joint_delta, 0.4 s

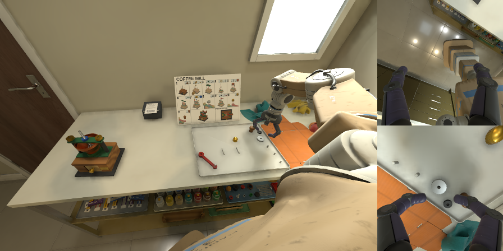R joints 96 72 -126 46 -67 23 58, 277 -696 56, 0 0 -100, 98 18 0, 48, tips 0 -32 130, 0 32 131. L joints 169 21 -142 99 -78 65 -131, 317 297 438, 0 0 -100, 0 -100 0, 126, tips 0 75 146, 0 -74 147. Torso joints 514. Base. Head -36 42. Camera 87 -51 590, 60 -43 -67, -58 -81 0

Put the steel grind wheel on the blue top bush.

R456493507493536514515501t500500501i500500499 L500500499500500500499500 B500500500
